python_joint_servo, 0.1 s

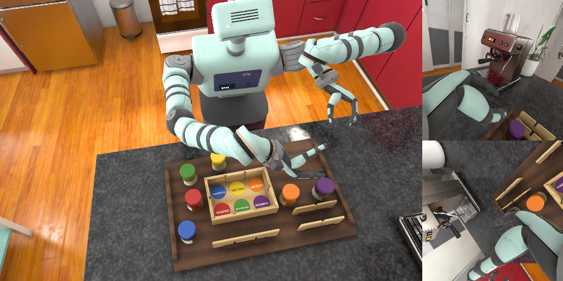R joints 111 26 -39 50 -96 82 -74, 639 125 280, -4 99 14, 24 14 -96, 81, tips 13 -10 103, 18 89 104, 3 90 105. L joints 136 88 -81 136 -157 122 -61, 505 232 244, 79 -29 -54, -35 -94 0, 27, tips 13 -20 104, 18 -59 105, 3 -59 105. Torso joints 143. Base. Camera 928 -144 856, -56 1 -83, 10 99 -5
right.servo_j([1.935, 0.453, -0.688, 0.874, -1.678, 1.429, -1.287])
right.gripper.move(0.081)
right.move_thumb(0.013, -0.010, 0.103)
right.move_index(0.018, 0.089, 0.104)
right.move_middle(0.003, 0.090, 0.105)
left.servo_j([2.369, 1.535, -1.419, 2.373, -2.734, 2.128, -1.064])
left.gripper.move(0.027)
left.move_thumb(0.013, -0.020, 0.104)
left.move_index(0.018, -0.059, 0.105)
left.move_middle(0.003, -0.059, 0.105)
torso.move(0.143)
base.move(0.000, 0.000, 0.000)

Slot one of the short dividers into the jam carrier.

right.servo_j([1.995, 0.423, -0.886, 0.868, -1.734, 1.266, -1.610])
left.servo_j([2.373, 1.536, -1.417, 2.371, -2.732, 2.129, -1.068])
left.move_thumb(0.013, -0.019, 0.104)
left.move_index(0.018, -0.060, 0.105)
left.move_middle(0.004, -0.059, 0.105)
torso.move(0.142)
